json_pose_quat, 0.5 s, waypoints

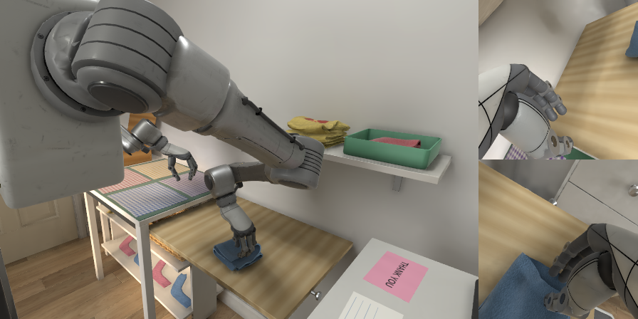R 495 -53 780, 8 11 -99, -8 -99 -11, 24, tips 15 30 135, 25 70 136, 6 71 136, -11 71 132. L 532 305 911, 18 0 -98, -76 64 -13, 31, tips 15 -27 135, 25 -74 135, 7 -74 135, -11 -75 132. Base. Camera -69 -563 1299, 70 66 -29, 69 -72 2
{"right": {"position": [0.495, -0.053, 0.780], "rotation": [0.055, -0.997, 0.044, -0.038], "gripper": 0.024, "thumb": [0.015, 0.030, 0.135], "index": [0.025, 0.070, 0.136], "middle": [0.006, 0.071, 0.136], "ring": [-0.011, 0.071, 0.132]}, "left": {"position": [0.532, 0.305, 0.911], "rotation": [0.081, -0.422, 0.902, -0.036], "gripper": 0.031, "thumb": [0.015, -0.027, 0.135], "index": [0.025, -0.074, 0.135], "middle": [0.007, -0.074, 0.135], "ring": [-0.011, -0.075, 0.132]}, "base": [0.000, 0.000, 0.000]}

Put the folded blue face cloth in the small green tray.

{"right": {"position": [0.504, -0.021, 0.793], "rotation": [-0.006, -0.998, 0.044, -0.036], "gripper": 0.033, "thumb": [0.014, 0.025, 0.135], "index": [0.025, 0.076, 0.136], "middle": [0.006, 0.077, 0.136], "ring": [-0.011, 0.077, 0.132]}, "left": {"thumb": [0.014, -0.028, 0.135]}}
